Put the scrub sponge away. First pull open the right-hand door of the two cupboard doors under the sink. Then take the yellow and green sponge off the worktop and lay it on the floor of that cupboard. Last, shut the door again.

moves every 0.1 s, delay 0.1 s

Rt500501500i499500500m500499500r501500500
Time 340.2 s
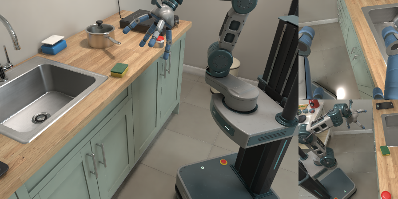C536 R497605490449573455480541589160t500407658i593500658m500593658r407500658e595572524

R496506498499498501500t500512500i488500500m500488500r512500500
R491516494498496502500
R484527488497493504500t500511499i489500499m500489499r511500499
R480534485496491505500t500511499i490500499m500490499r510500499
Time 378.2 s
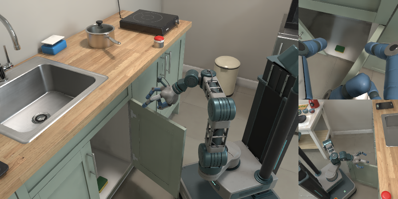C536 R506711525429571506560554559113t500434657i555500658m500566657r524500599e574665463

R499516489495499497500
R491506485498499499500
R488501481500497500500
R488500478502495502500
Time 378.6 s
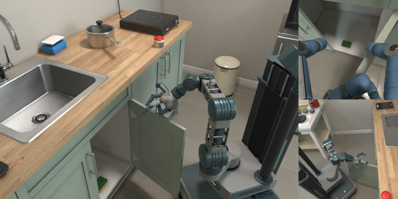C536 R505716519432573500560556557113t500434657i555500658m500566657r524500599e575665463

R486500472504493504500
R483501466505490505500
R479501464505488507500m500498500
R475501465506487507500
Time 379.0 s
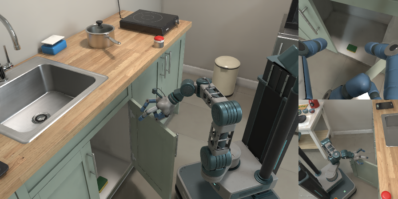C536 R498716507428569496549556567114t500434657i555500658m500567657r524500599e578665457

R472501468506487507500
R469501471506488508500
R465502475506488509500
R463502479506488509500
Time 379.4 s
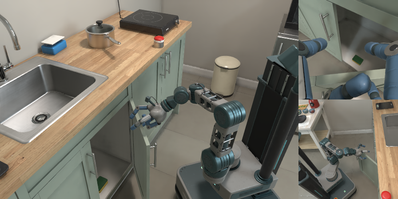C536 R486717494423562487530554579114t500434657i555500658m500568657r524500599e580665455

R462502485505488508500
R463502490505489508500
R466502496504491508500
R469502499504492507500
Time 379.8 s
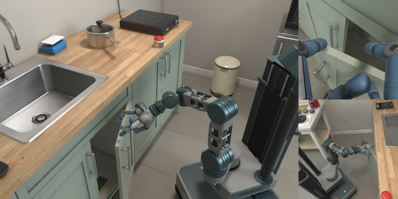C536 R470718487419555478510549586114t500434657i555500658m500567657r524500599e575666462

R474502501503493506500
R478501503503494505500
R482500504502496504500
R486501504501497503500
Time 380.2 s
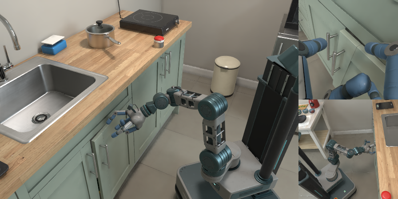C536 R459718487418550473498545589114t500434657i555500658m500567657r524500599e567667470

R493501502501498502500
hold
hold
hold
R507501491500499499500t500503500i508500500m500496500r488500523
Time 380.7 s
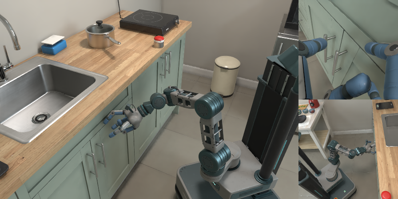C536 R457719488417548471495544590114t500434657i555500658m500567657r524500599e564668473

R513503482500498498500t500501500i509500499m500497500r442500555
R518504475500497497500t500501500i508500500r420500555
R519504474500496496500r431500535
R518504475500496496500i502500500r452500510
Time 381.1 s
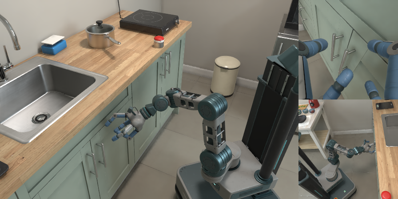C536 R461720482419550469494545589110t500436657i563500657m500565657r483500647e567667469

R515504479500497497500
R513503482500498498500
R510502486500498498500
R506501492
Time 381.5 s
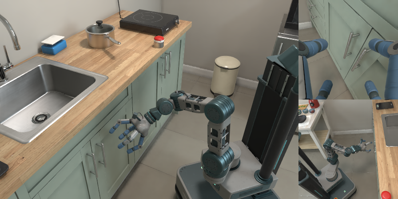C536 R468721472423553466492545589110t500436657i564500657m500565657r437500657e573666463

hold
hold
hold
hold
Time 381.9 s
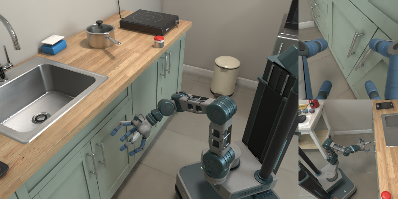C536 R470722470424554465491545589110t500436657i565500657m500565657r436500657e574666462

R500500500
hold
hold
hold
